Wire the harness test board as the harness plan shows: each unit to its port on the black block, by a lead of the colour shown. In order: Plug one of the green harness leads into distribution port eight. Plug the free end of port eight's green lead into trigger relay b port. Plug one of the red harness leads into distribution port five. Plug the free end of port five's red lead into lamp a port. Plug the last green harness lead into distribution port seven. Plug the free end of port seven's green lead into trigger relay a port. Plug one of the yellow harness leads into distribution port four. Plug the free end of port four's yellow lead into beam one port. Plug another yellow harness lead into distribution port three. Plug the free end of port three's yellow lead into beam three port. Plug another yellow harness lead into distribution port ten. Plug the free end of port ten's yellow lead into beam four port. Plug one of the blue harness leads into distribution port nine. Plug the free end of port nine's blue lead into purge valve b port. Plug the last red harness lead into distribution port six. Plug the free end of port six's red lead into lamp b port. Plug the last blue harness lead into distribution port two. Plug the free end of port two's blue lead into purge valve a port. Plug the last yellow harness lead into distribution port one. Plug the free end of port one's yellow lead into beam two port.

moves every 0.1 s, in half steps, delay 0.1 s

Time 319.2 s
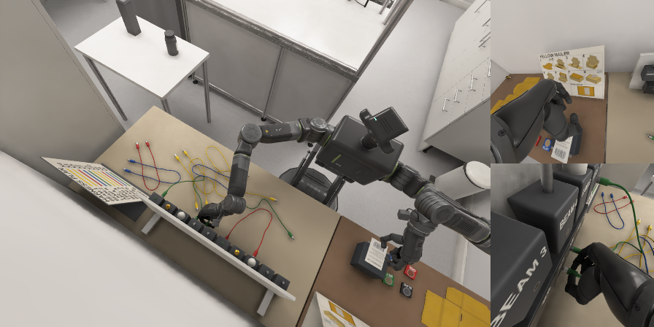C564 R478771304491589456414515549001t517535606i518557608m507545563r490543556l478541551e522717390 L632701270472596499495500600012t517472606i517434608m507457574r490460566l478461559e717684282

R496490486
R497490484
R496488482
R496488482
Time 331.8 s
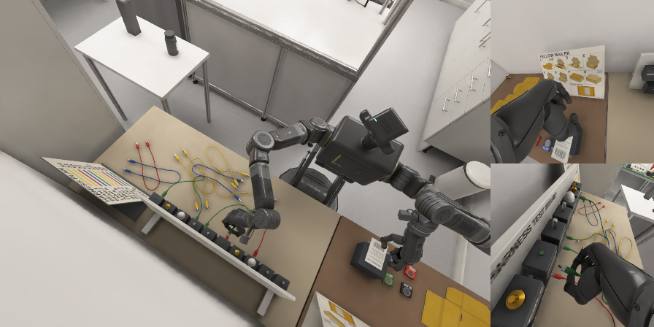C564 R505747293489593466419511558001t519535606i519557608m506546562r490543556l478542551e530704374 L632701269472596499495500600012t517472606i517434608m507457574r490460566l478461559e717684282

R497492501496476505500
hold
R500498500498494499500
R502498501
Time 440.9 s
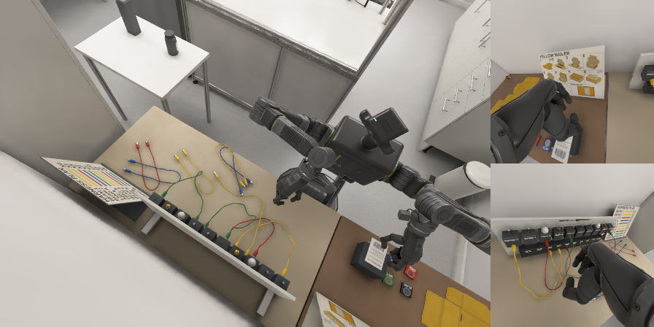C564 R555705313511596473406502467013t517527606i517566608m506544574r490540566l479539559e533681398 L632701269472596499495500600012t517472606i517434608m507457574r490460566l478461559e717684282

R514474509501490504500
R509484505
hold
hold
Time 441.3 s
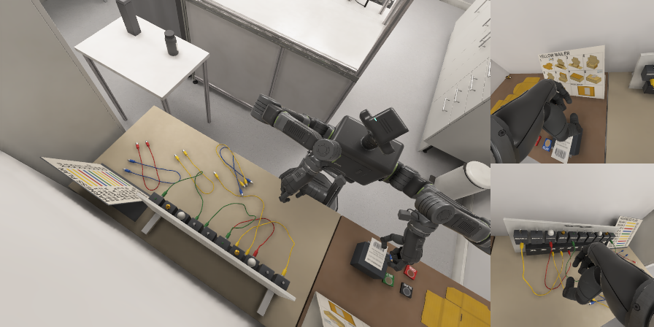C564 R558700315510596475408500461013t517527606i517566608m506544574r490540566l479539559e533680398 L632701269472596499495500600012t517472606i517434608m507457574r490460566l478461559e717684282

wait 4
R501500503
hold
hold
hold
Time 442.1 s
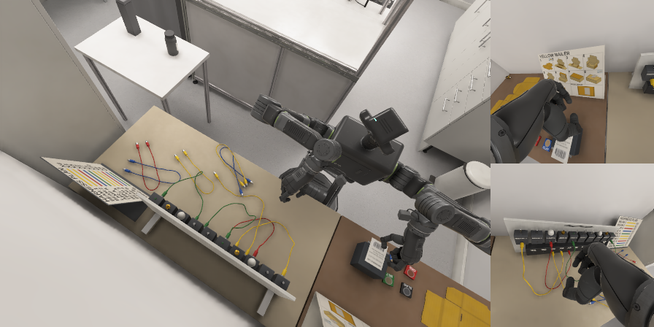C564 R558701315510596475408500461013t517527606i517566608m506544574r490540566l479539559e533680398 L632701269472596499495500600012t517472606i517434608m507457574r490460566l478461559e717684282

hold
B500496500
B500489500
B500481501
B500473501
B500464501
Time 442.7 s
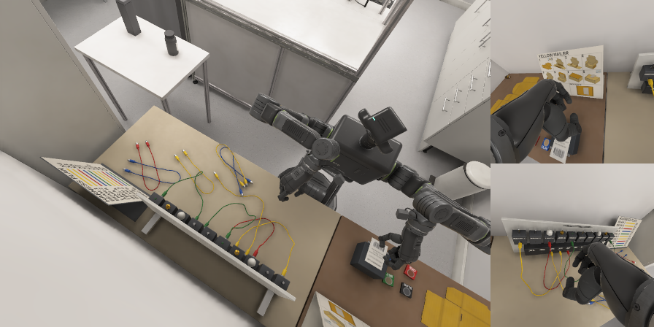C564 R554700317510596475408500461013t517527606i517566608m506544574r490540566l479539559e527680402 L629701272472596499495500600012t517472606i517434608m507457574r490460566l478461559e711684286

B500457501
R499498504 B500451501
B500446501
B500441501
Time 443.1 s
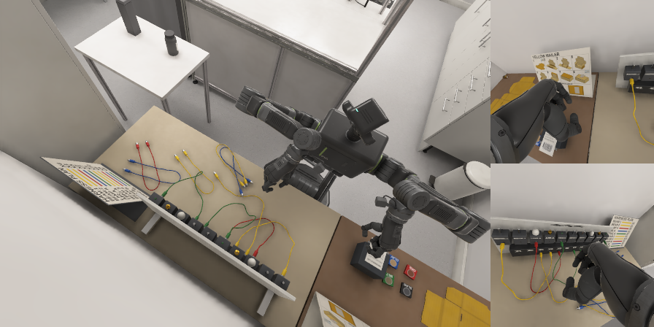C564 R538701327511596475408500461013t517527606i517566608m506544574r490540566l479539559e511680412 L613701282472596499495500600012t517472606i517434608m507457574r490460566l478461559e695684296

B500435501
B499431501
B499429502
B500428502
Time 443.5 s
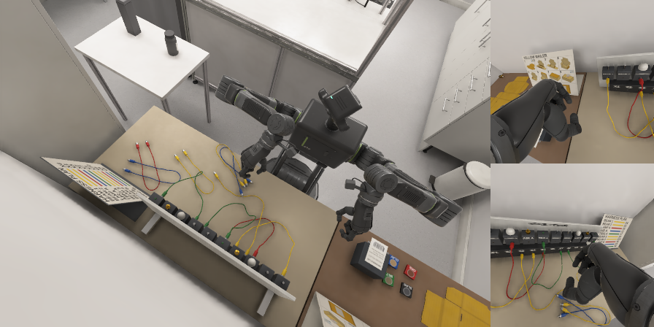C564 R516701340511596475408500461013t517527606i517566608m506544574r490540566l479539559e488680426 L591701296472596499494500600012t517472606i517434608m507457574r490460566l478461559e672684311

B500428502
B500427501
B500428501
B500429501
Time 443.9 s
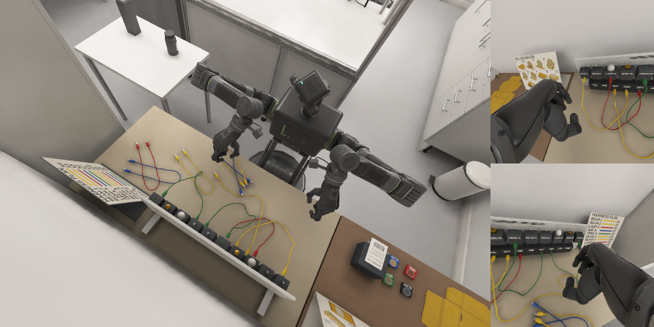C564 R491701355511596475408500460013t517527606i517566608m506544574r490540566l479539559e462680441 L566701311472596498494500600012t517472606i517434608m507457574r490460566l478461559e647684327

B500434502
B500437502
B500442501
B500448501
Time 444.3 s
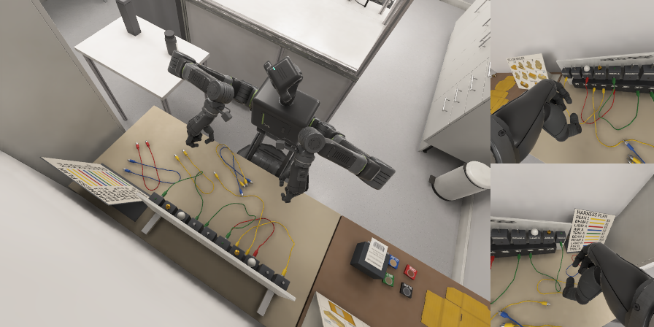C564 R468701369511596475409500460013t517527606i517566608m506544574r490540566l479539559e440680454 L543701325472596498493500600012t517472606i517434608m507457574r490460566l478461559e625684341

B500455501
B500461501
B500468501
B500476500
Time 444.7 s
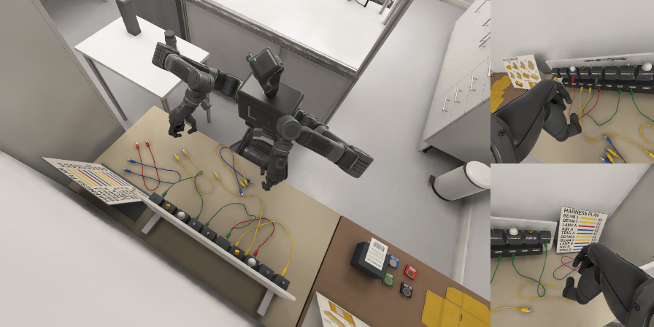C564 R453701378511596475409500459013t517527606i517566608m506544574r490540566l479539559e426680462 L528701334472596498493500600012t517472606i517434608m507457574r490460566l478461559e612684349

B500484500
B500492500
hold
hold
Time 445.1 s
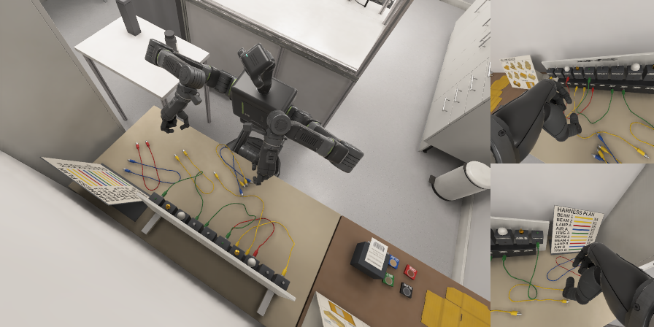C564 R448701381511596475409500459013t517527606i517566608m506544574r490540566l479539559e422680464 L523701337472596498493500600012t517472606i517434608m507457574r490460566l478461559e608684352

hold
hold
hold
L490518509501510503500
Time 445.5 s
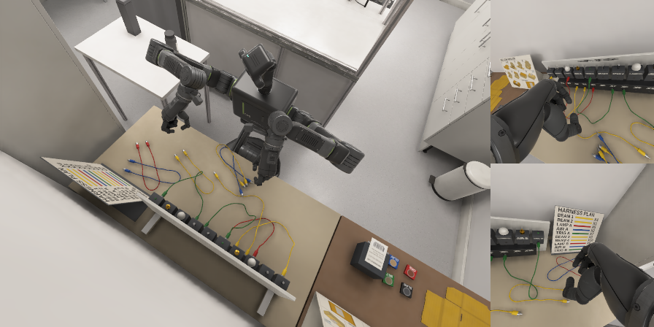C564 R448700381511596475409500459013t517527606i517566608m506544574r490540566l479539559e422680464 L524701337472596498493500600012t517472606i517434608m507457574r490460566l478461559e608684352

L480538514502520505500
L470564519504530508500
L463574521503536510500
L459584526505542510500
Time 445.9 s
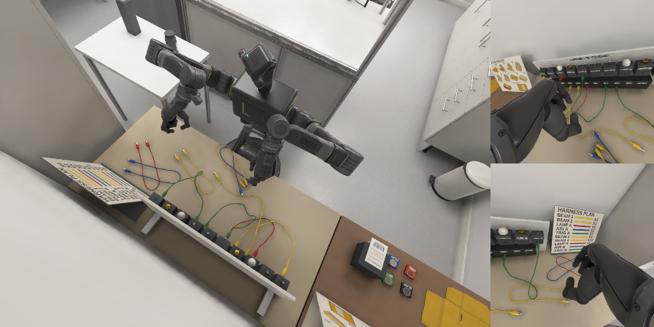C564 R448700381511596475409500459013t517527606i517566608m506544574r490540566l479539559e422680464 L519709340469595503506498600012t517472606i517434608m507457574r490460566l478461559e610691349

L457584527505542510500
L456584529505542510500e508554482
L455586527504542512500e506556483
L455586527504544512500e506556483
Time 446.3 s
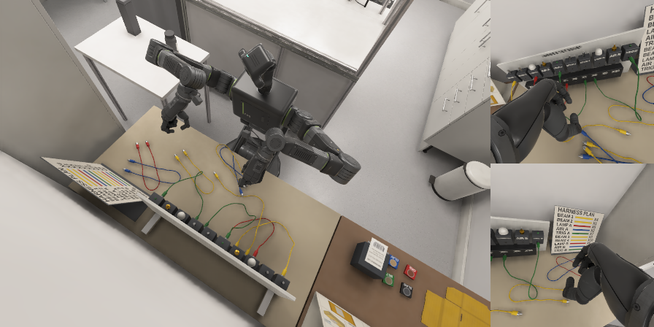C564 R448701381511596475409500459013t517527606i517566608m506544574r490540566l479539559e422680464 L510725345466593515533497594012t517472606i517434608m507457574r490460566l478461559e611701345

L455586527504544512500e503558484
L457586527505542510500e494554485
L455586527507542511500
L454588529506542513500
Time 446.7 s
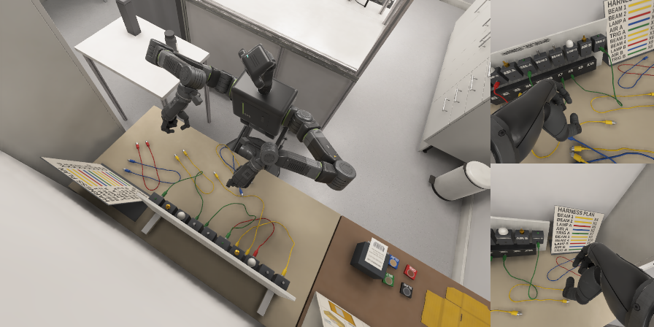C564 R448700381511596475409500459013t517527606i517566608m506544574r490540566l479539559e422680464 L502742350466590528559497581012t517472606i517434608m507457574r490460566l478461559e610711342

L452594530504542512500
L452598534505538510500
L456596536504532508500
L467584535504524506500e467544491
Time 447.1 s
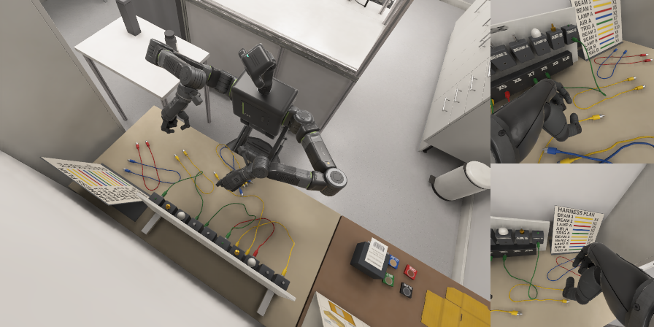C564 R448701381511596475409500459013t517527606i517566608m506544574r490540566l479539559e422680464 L493760356469586540578499563012t517472606i517434608m507457574r490460566l478461559e604723339

L478560528501514504500
L488532517501506503500
L495514509
hold
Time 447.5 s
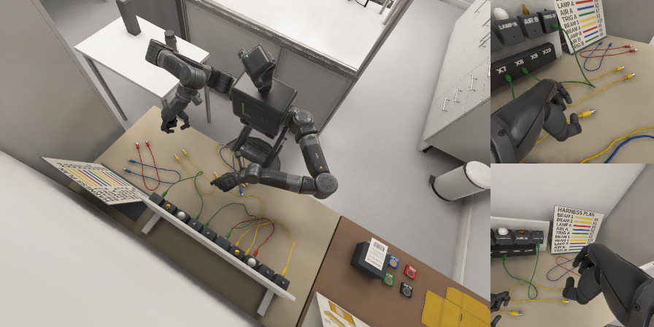C564 R448700381511596475409500459013t517527606i517566608m506544574r490540566l479539559e422680464 L489770361471585544583500555012t517472606i517434608m507457574r490460566l478461559e601727338

hold
hold
L496512511
L490526522
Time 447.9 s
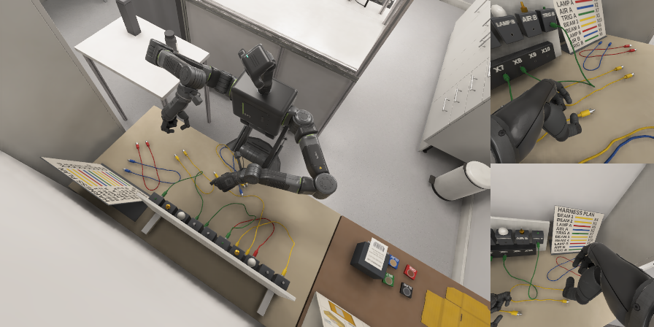C564 R448700381511596475409500459013t517527606i517566608m506544574r490540566l479539559e422680464 L488771362470585544583500556012t517472606i517434608m507457574r490460566l478461559e601728338

L485540531
L483542530
L488538523
L493532514
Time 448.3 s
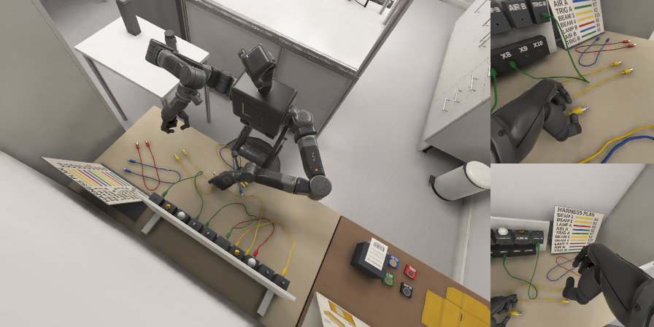C564 R448701381511596475409500459013t517527606i517566608m506544574r490540566l479539559e422680464 L485779367471585544583500555012t517472606i517434608m507457574r490460566l478461559e596733338

L497518508
L501508504
hold
hold
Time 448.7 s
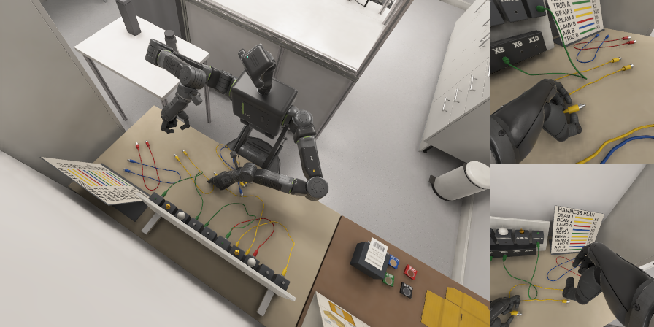C564 R448700381511596475409500459013t517527606i517566608m506544574r490540566l479539559e422680464 L485782367471585544583500555012t517472606i517434608m507457574r490460566l478461559e596735338

hold
hold
Lt501495500i501505500
hold
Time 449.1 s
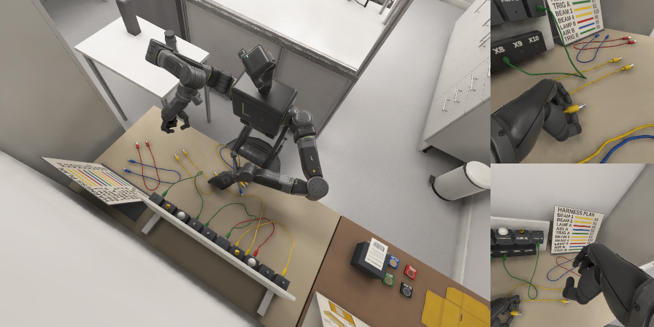C564 R448701381511596475409500459013t517527606i517566608m506544574r490540566l479539559e422680464 L485782368471585544583500555011t517471606i517434608m507457574r490460566l478461559e596735338

Lt500496500i500505500
Lt500498500i501505500
Li501505500
Lt500498500i501505500
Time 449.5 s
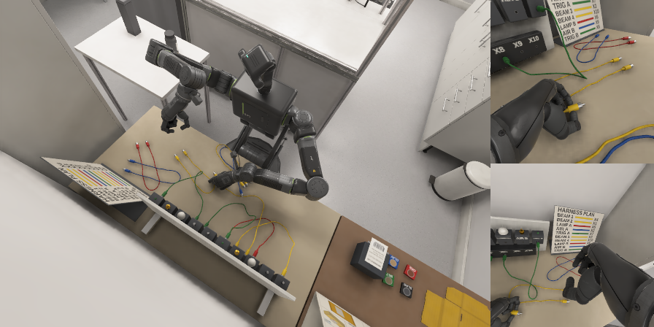C564 R448701381511596475409500459013t517527606i517566608m506544574r490540566l479539559e422680464 L485782367471585544583500555004t518467607i519440608m507457574r490460566l478461559e596735338

Lt500499498i500504498
Lt501490495i502511494m500500498r500500498l501500498
Lt502482490i503517489m500500497r500500497
Lt502481489i503518488m500500497l501500497
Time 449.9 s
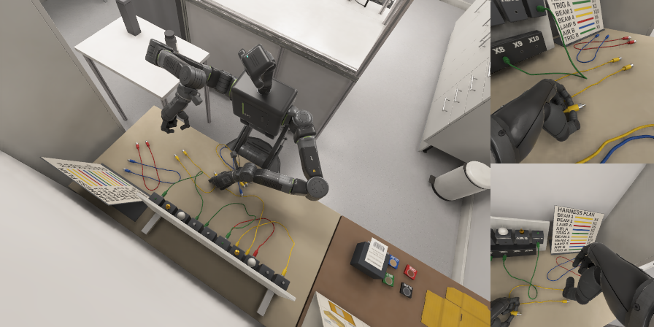C564 R448701381511596475409500459013t517527606i517566608m506544574r490540566l479539559e422680464 L485782367471585544583500555002t518466606i520443608m507456572r490460564l479461558e596735338

L499494502t503481489i503518488m500500497r500500497
L500488500m500500497r500500497l501500498
L502478501t503481489i504519488m500500497l500500498
L502468501m500500497r500500497l500500498
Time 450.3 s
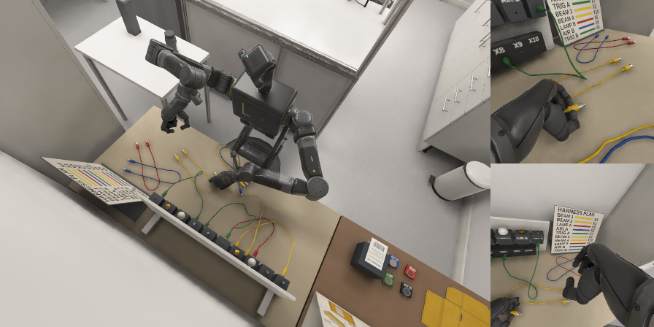C564 R448701381511596475409500459013t517527606i517566608m506544574r490540566l479539559e422680464 L485780367471585544583500555001t518465606i518443608m507456568r490460561l479461555e596734338

L501464503
L501464503i504519487m500500497r500499497l500499498
L501472503
L500482500
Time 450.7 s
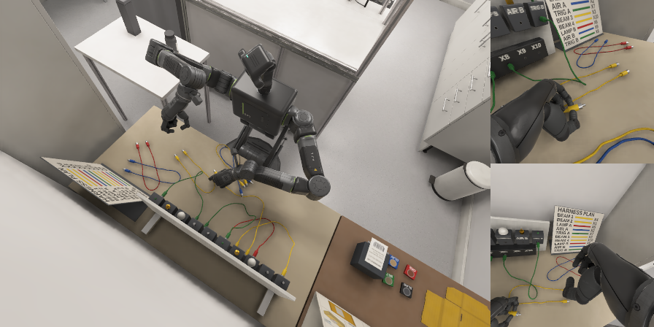C564 R448700381511596475409500459013t517527606i517566608m506544574r490540566l479539559e422680464 L485774368471585544583500555001t518465606i519443608m507456565r490460558l479460553e596731338

L500490500m500499498r500499499l500499498
hold
hold
Lr499499499
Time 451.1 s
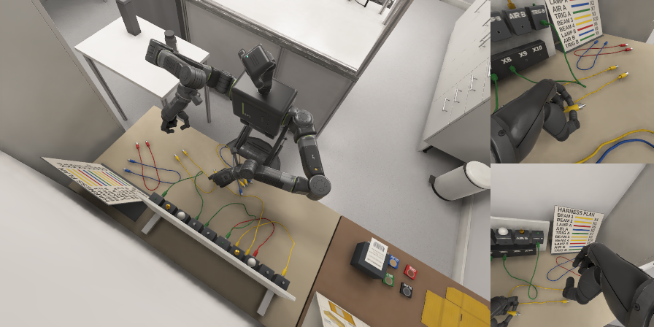C564 R448701381511596475409500459013t517527606i517566608m506544574r490540566l479539559e422680464 L485773367471585544583500556001t518465606i519443608m507455563r490459557l478459551e596730338

hold
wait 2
L504494493500492500500
L508488484500480500500
L513482475500470500500
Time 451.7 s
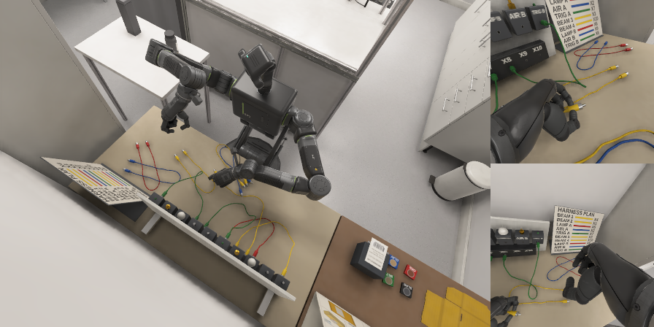C564 R448701381511596475409500459013t517527606i517566608m506544574r490540566l479539559e422680464 L485773367469585543582500558001t518465606i519443608m507455563r490458556l478459551e596730338

L514478471502464501500e512492502
L515476467503460499500
L514474467503458499500
L514474467503458499500
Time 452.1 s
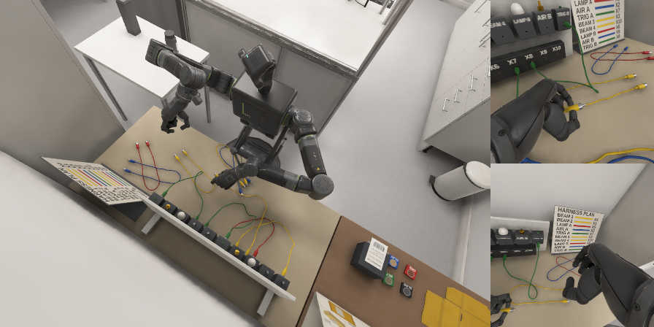C564 R448700381511596475409500459013t517527606i517566608m506544574r490540566l479539559e422680464 L487769361460584536566499576001t518465606i519443608m507455563r490458556l478459551e599729338

L514476467502458501500
L514476467502458501500
L514476467503458499500
L513476469503458499500
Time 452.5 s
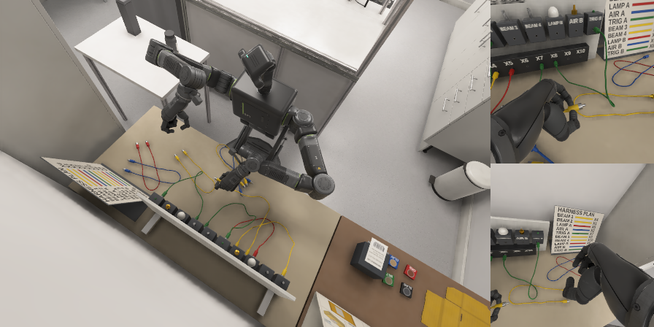C564 R448701381511596475409500459013t517527606i517566608m506544574r490540566l479539559e422680464 L489765353451584525542497591001t518465606i519443608m507455563r490458556l478459551e598728338

L513476469501458498500
L511476468501458498500
L511474468503458499500
L511476468503458499500
